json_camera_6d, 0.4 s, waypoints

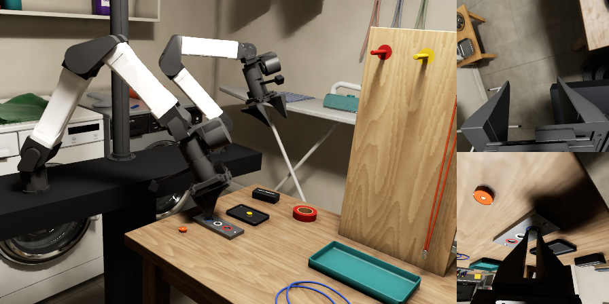R -52 157 1049, 44 87 24, 8 -30 95, 14. L 162 -110 1381, 35 92 20, -78 40 -49, 75. Camera 493, 6 -95 -30
{"right": {"position": [-0.052, 0.157, 1.049], "rotation": [-0.895, 0.398, 0.200, 0.080, -0.299, 0.951], "gripper": 0.014}, "left": {"position": [0.162, -0.110, 1.381], "rotation": [0.529, -0.014, -0.849, -0.775, 0.399, -0.489], "gripper": 0.075}}

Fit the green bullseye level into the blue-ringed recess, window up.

{"right": {"position": [-0.052, 0.157, 1.049], "rotation": [-0.895, 0.400, 0.200, 0.080, -0.298, 0.951], "gripper": 0.026}, "left": {"position": [0.162, -0.110, 1.381], "rotation": [0.528, -0.014, -0.849, -0.776, 0.399, -0.489], "gripper": 0.075}}
